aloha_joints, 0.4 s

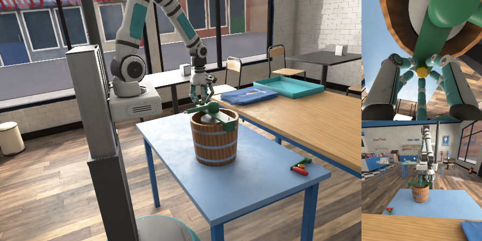R joints -24 15 132 0 33 -130, 409 153 992, -1 -1 -100, -90 44 0, 39, tips 0 -28 146, 26 -8 147, 16 22 147, -16 23 147, -26 -9 147. Torso joints 764. Base. Camera 38 -1109 1412, 18 91 -37, 97 -23 -10
[-0.412, 0.262, 2.305, -0.004, 0.580, -2.270, 0.25, 0.000, -0.028, 0.146, 0.026, -0.008, 0.147, 0.016, 0.022, 0.147, -0.016, 0.023, 0.147, -0.026, -0.009, 0.147, 0.764, 0.000, 0.000, 0.000]

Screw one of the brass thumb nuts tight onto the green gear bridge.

[-0.411, 0.265, 2.305, -0.001, 0.577, -2.916, 0.20, 0.000, -0.024, 0.146, 0.022, -0.007, 0.147, 0.013, 0.018, 0.147, -0.014, 0.019, 0.147, -0.022, -0.007, 0.147, 0.764, 0.000, 0.000, 0.000]
